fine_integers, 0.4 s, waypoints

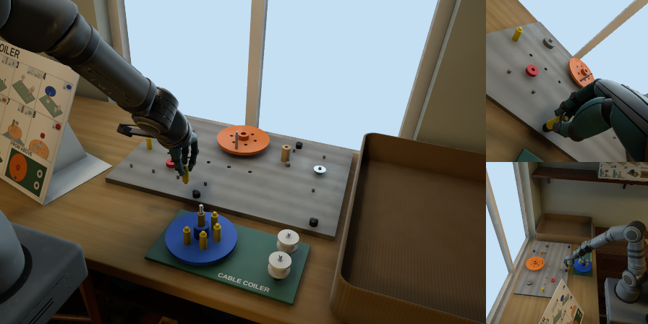R 434 -157 99, 0 1 -100, 100 -6 0, 7, tips 12 28 104, 20 46 106, 5 49 105. Base. Camera -211 -500 613, 78 26 -56, 34 -94 4
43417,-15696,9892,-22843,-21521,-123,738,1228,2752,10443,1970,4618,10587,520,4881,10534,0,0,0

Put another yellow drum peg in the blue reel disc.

34050,-20605,8505,-23076,-21296,-135,0,1269,3293,10300,1895,4316,10472,472,4661,10456,1,-4,0
